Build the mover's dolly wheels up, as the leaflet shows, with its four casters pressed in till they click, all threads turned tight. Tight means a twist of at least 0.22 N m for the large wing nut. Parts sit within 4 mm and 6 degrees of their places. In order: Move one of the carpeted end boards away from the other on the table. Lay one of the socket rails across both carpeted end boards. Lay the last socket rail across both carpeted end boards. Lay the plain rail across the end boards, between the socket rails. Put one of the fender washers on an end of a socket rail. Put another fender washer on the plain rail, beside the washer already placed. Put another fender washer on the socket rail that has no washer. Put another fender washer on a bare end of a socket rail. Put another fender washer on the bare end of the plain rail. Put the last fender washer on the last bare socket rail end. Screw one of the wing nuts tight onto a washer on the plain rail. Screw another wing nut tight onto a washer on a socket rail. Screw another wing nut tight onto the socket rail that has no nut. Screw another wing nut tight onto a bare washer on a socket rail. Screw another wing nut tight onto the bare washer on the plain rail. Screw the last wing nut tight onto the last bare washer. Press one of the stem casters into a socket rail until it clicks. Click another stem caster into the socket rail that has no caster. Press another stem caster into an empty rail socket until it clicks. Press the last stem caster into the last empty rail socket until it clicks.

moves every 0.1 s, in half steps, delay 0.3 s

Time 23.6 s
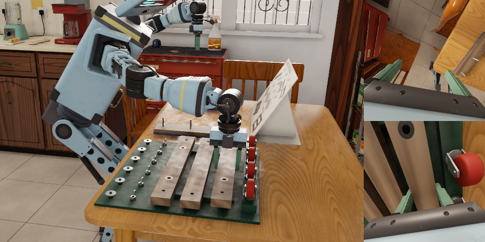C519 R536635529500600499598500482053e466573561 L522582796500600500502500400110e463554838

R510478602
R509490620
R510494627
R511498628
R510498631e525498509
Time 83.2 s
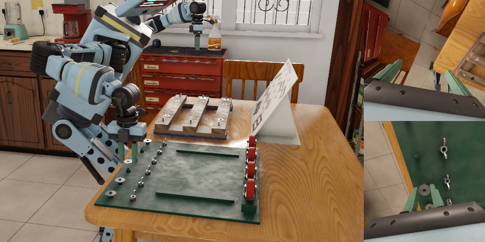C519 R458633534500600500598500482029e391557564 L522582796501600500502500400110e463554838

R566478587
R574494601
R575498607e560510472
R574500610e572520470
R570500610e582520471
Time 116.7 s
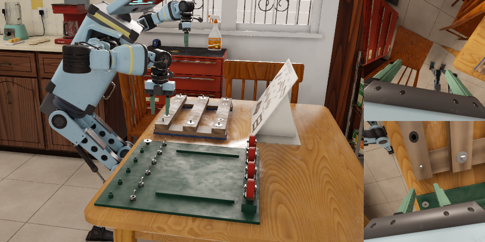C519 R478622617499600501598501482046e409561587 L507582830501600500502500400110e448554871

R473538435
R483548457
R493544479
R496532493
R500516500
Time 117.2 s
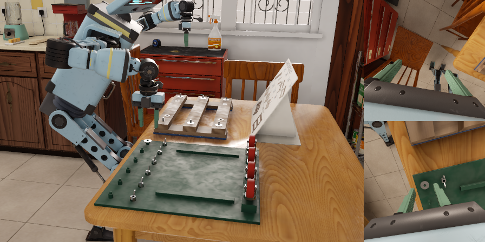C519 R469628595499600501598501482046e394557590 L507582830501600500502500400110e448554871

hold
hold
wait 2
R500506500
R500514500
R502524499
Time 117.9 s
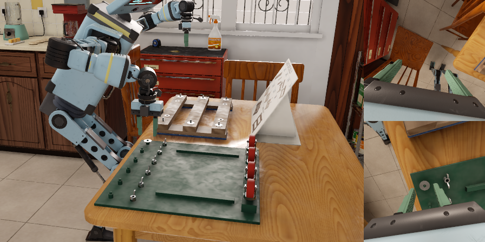C519 R468634593499600500598501482046e395557590 L507582830501600500502500400110e448554871

R502528499
R500526500
R500518500
R500510500
hold
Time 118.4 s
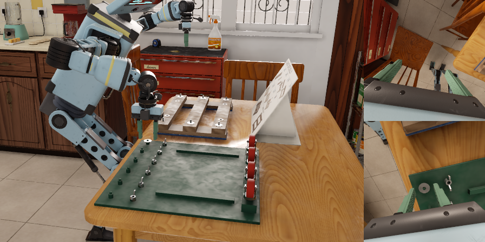C519 R468639593499600500598501482046e396557589 L507582830501600500502500400110e448554871

hold
R500500500500500500477
hold
hold
hold
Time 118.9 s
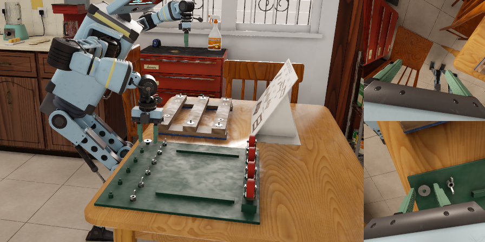C519 R468641593499600500598501482046e397558589 L507582830501600500502500400110e448554871

hold
R500500500500500500493
R500500500500500500504
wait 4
R500488500e494506501
R500472500
R502448504
R503430510
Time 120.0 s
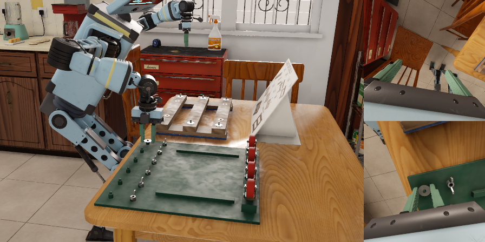C519 R468641593499600500598501482029e397558589 L507582830501600500502500400110e448554871

R507426526
R512434543
R521456568e523512492
R529476587e541518487
R535490597e563518486
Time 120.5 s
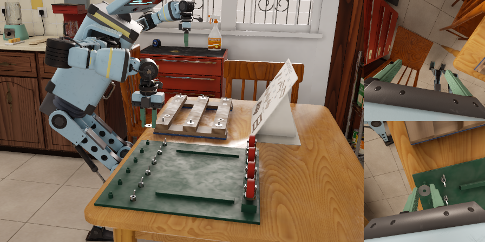C519 R470625597500600500598500482029e394557590 L507582830501600500502500400110e448554871

R537498601e575518486
R532502592e577522490
R527502579
R518502558
R511502537
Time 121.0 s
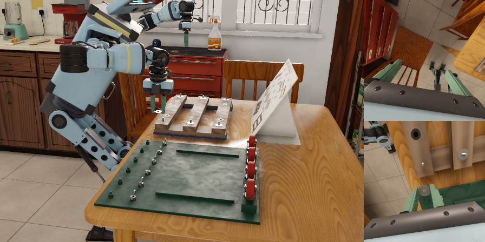C519 R478620621499600500598501482029e407561587 L507582830500600500502500400110e448554871

R506500515
R502500504
hold
hold
hold
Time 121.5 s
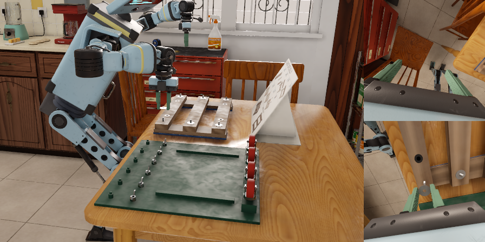C519 R482621632499600500598501482029e420564586 L507582830501600500502500400110e448554871

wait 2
R500512500
R500526500
R500538500
R499542498499500498500
R499532498
R500518500
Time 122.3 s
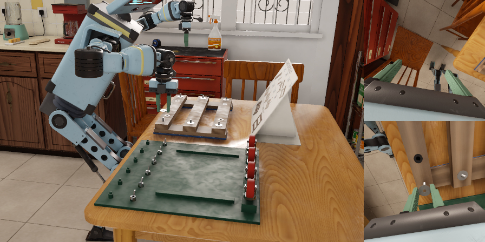C519 R482624632499600500598501482029e420564586 L507582830501600500502500400110e448554871

R500510500
R500508500
R500506500
hold
hold
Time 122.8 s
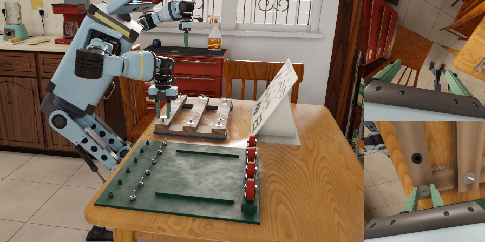C519 R481631631500600500598500482029e420565586 L507582830501600500502500400110e448554871

hold
R500504500
R500508500
R500510500
R500510500500500500511
hold
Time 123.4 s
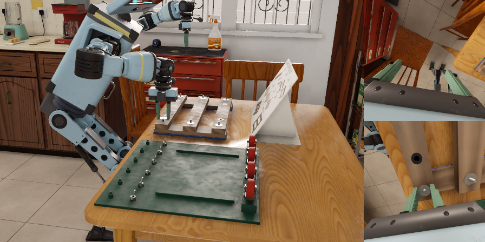C519 R481632631500600500598500482029e420565586 L507582830501600500502500400110e448554871

R500502500
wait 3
R498490501
R498478501
R501462497
R501450490500500500494
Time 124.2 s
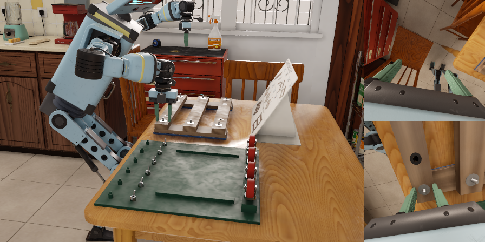C519 R481633631500600500598500482040e420565586 L507582830501600500502500400110e448554871

R502454471
R503466448
R505482422
R507494405e462492502
R508502398e467498502
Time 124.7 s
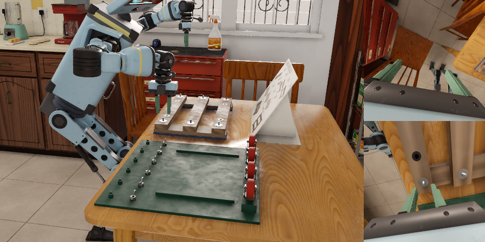C519 R482624629500600500598500482034e417563586 L507582830501600500502500400110e448554871

R508508398
R507518405
R507532417
R505548438
R504556461
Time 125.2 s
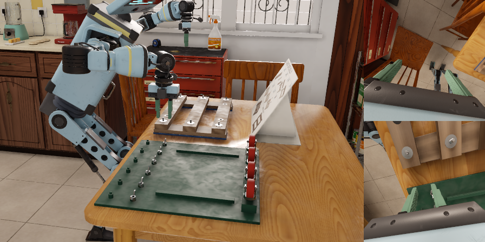C519 R483622604500600500598500482034e409561587 L507582830501600500502500400110e448554871

R504548482
R502532495
R500516500
hold
hold
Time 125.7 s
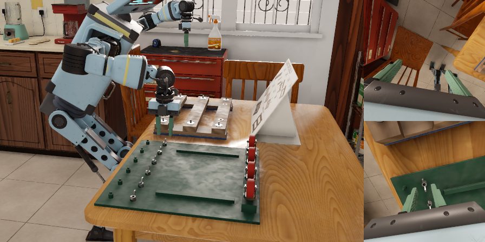C519 R485634590500600500598500482034e410561587 L507582830501600500502500400110e448554871

hold
hold
R500506500
R500516500
R500526500
R498530501
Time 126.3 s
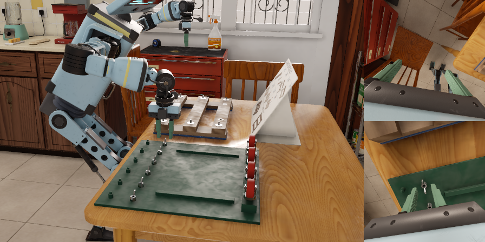C519 R485636590500600500598500482034e410562587 L507582830501600500502500400110e448554871

R498528501
R500520500
R500510500
hold
hold
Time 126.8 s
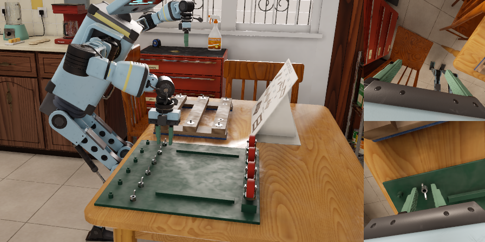C519 R484642590500600500598500482034e411562587 L507582830501600500502500400110e448554871

R500500500500500500474
hold
hold
hold
hold
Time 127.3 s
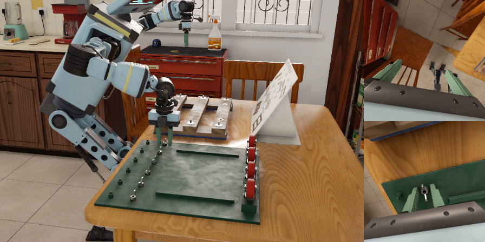C519 R484643590500600500598500482023e412562587 L507582830501600500502500400110e448554871

hold
R500488500
R500474500
R500450500
R501430506e489500501
R504422520
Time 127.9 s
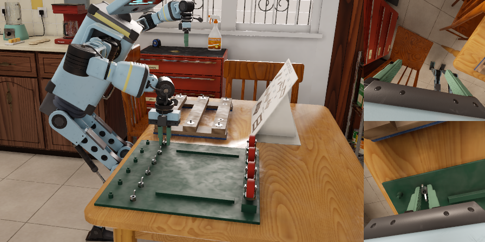C519 R484641590500600500598500482017e411562587 L507582830501600500502500400110e448554871

R511428537501498502500
R520446562501494502500
R528468585500492500500
R535486602500492500500
R540496615500492500500
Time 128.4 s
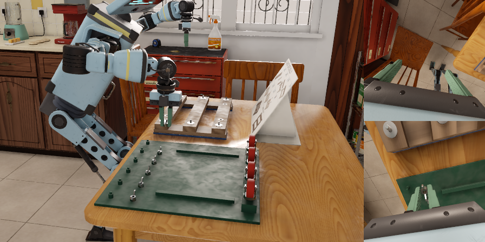C519 R486624595500600500599500483017e409562587 L507582830501600500502500400110e448554871

R541502621500492500500
R540502622500492500500
R540500622501492502500e605526520
R540500619500492500500e611522532
R541500621500490500500e611520540
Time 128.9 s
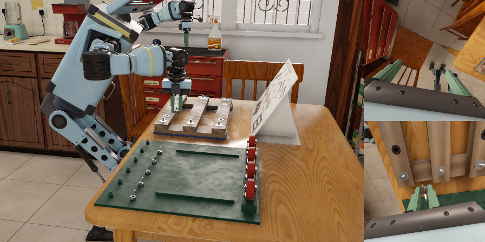C519 R496621625500600499600500491017e426566587 L507582830501600500502500400110e448554871

R540502622502490499500
R541500621502492499500
R541500621500492500500
R541500621500492500500
R539502620500492500500e591510587
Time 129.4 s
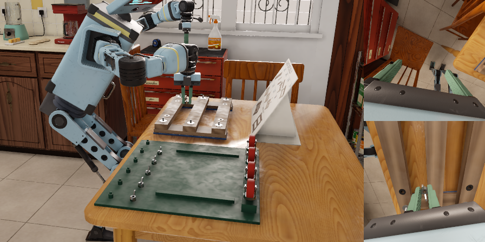C519 R507621657500600499600500499017e456573596 L507582830500600500502500400110e448554871

R540500622502492499500e583504593
R539500620502492499500e574502598
R539500620502490499500
R538500616501492497500
R532500601499494498500
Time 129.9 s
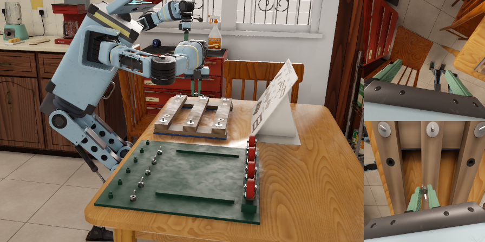C519 R518621690500600499600500506017e482577619 L507582830501600500502500400110e448554871

R526500581500494500500
R519500556
R511500533502498499500
R505500513
hold
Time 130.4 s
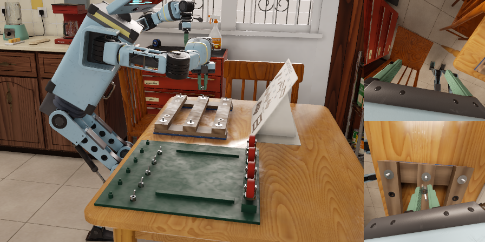C519 R526621717500600499599500513017e496577646 L507582830501600500502500400110e448554871

hold
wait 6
R502500499
hold
hold
hold
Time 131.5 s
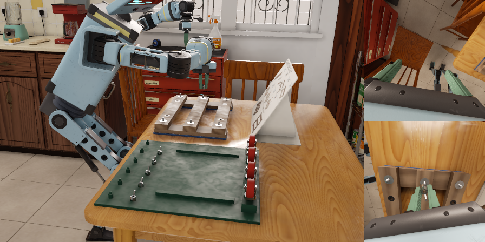C519 R527621719500600499599500513017e497577650 L507582830501600500502500400110e448554871

R500510500
R500520500
R499534498
R501538497500502500500
R501530497500512500500e498508496
R500514500500526500500
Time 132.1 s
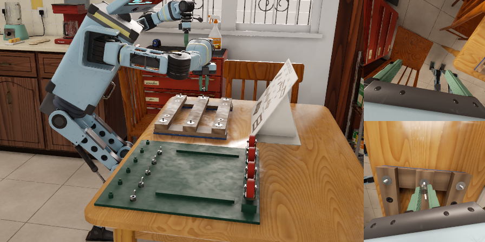C519 R528624719500600499599500513017e497578650 L507582830501600500502500400110e448554871

R500506500500532500500
R500506500500532500500
R500506500500526500500
R500506500500520500500
hold
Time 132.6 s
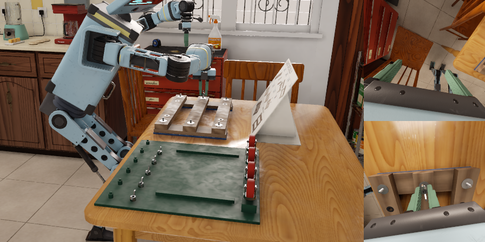C519 R528630719500600499600500495017e496581649 L507582830501600500502500400110e448554871

hold
hold
R500504500
R500506500
R500508500
R500508500500504500500
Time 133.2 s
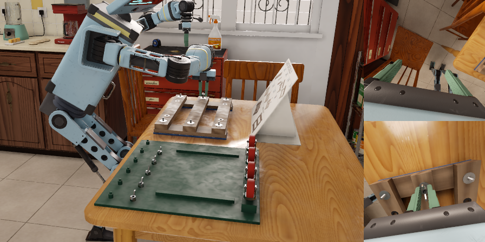C519 R528631719500600499599500483017e496582649 L507582830501600500502500400110e448554871

R500506500499520498500
R500504500500540500500
R500504500500566500500
R500504500500582500500
R500504500500584500500e498508501
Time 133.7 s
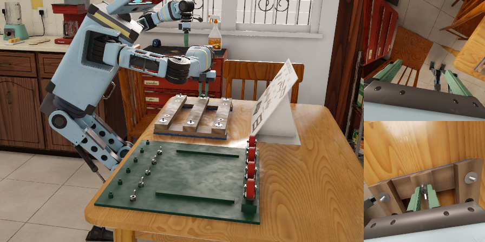C519 R528632719500600499597499477017e496583649 L507582830501600500502500400110e448554871

R500504500500572500500
R500504500500544500500
hold
hold
hold
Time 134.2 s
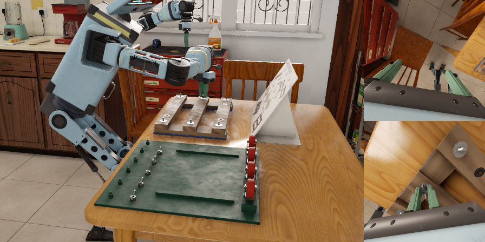C519 R528632719500600499563499422017e496585650 L507582830501600500502500400110e448554871

R500500500
hold
hold
hold
R500500500500500500529
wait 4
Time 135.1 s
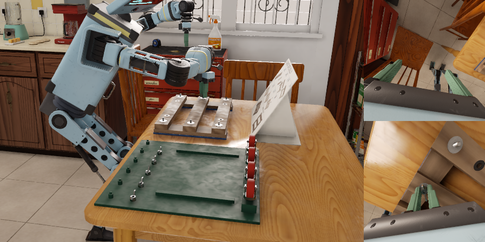C519 R528632719500600499558499418020e496585650 L507582830501600500502500400110e448554871

hold
R493500499
R473498497
R460498497500498500500
R460498502500492500500
R465498508500486500500
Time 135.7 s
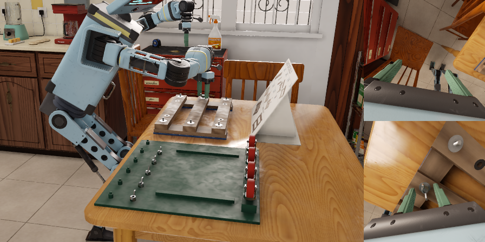C519 R527632719500600499558499418046e496586649 L507582830501600500502500400110e448554871

R475500516500482500500
R483502523498482501500
R492500532499482503500
R502500533501484502500
R515500531500484500500
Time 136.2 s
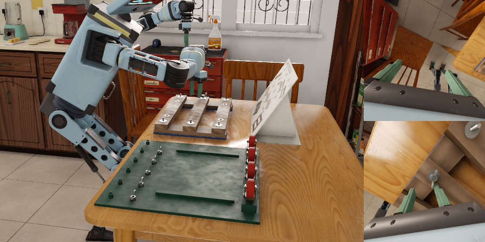C519 R518631720501600499566499425046e495587647 L507582830501600500502500400110e448554871

R522500524500482500500
R528500521502482499500
R531500510502482499500
R530500497500482500500
R528500485500484500500
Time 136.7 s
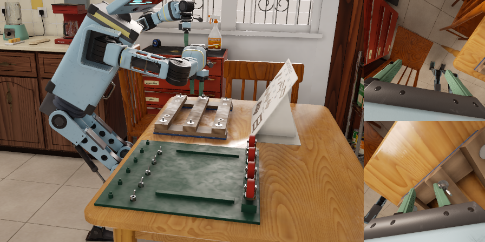C519 R520632728500600499577499436046e497586655 L507582830501600500502500400110e448554871

R521500475500484500500
R513500465499484498500
R503500460499482498500e494494464
R493500458500482500500e492490456
R485500460500484500500e490496457
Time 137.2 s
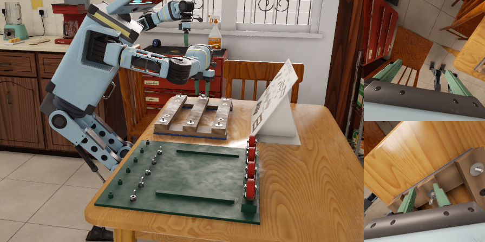C519 R527632725500600499586500449045e497585656 L507582830501600500502500400110e448554871

R476500465500484500500
R470500475500484500500
R467500486500484500500
R468500499500482500500
R471500509498482501500
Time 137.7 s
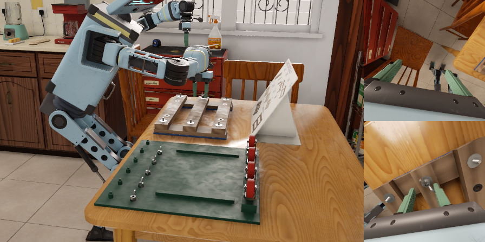C519 R523632715501600499593499463046e495584645 L507582830501600500502500400110e448554871

R477500520498484501500
R486500528500484500500
R495500532501482502500
R502500533501482502500
R511500533500482500500
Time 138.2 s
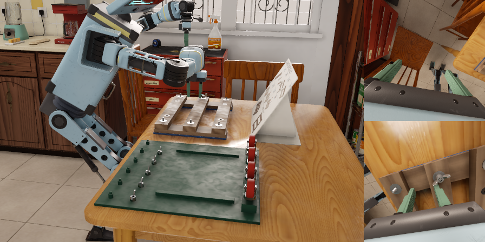C519 R516632717501600499598499478046e494585644 L507582830501600500502500400110e448554871

R519500526500484500500
R527500515500484500500
R530502504500482500500
R530500493502482499500
R529500482502484499500
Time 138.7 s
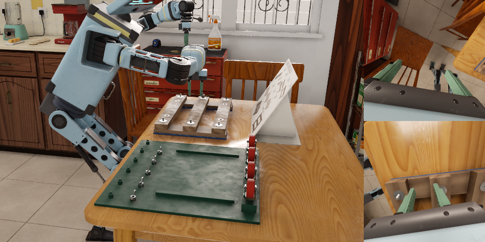C519 R518632725500600499600500494045e496584651 L507582830501600500502500400110e448554871

R525500470502484499500
R518500463499482498500
R509500458499482498500
R501500456500484500500e491490462
R490500460500484500500
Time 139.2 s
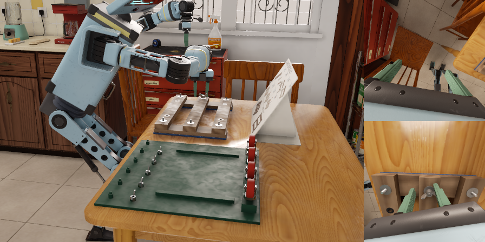C519 R525632721500600500599500510045e496583650 L507582830501600500502500400110e448554871

R481500469498484501500
R475500479498484501500
R474500489500484500500
R470500500500482500500
R470500512500482500500
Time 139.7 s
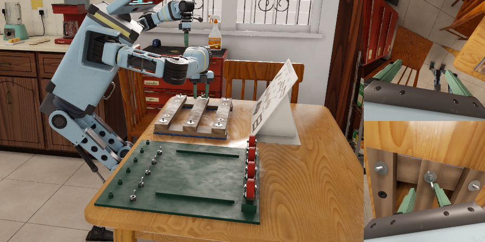C519 R523632711500600499597500526046e494582641 L507582830501600500502500400110e448554871

R476502522500484500500
R482502526498486501500
hold
R497500506
hold
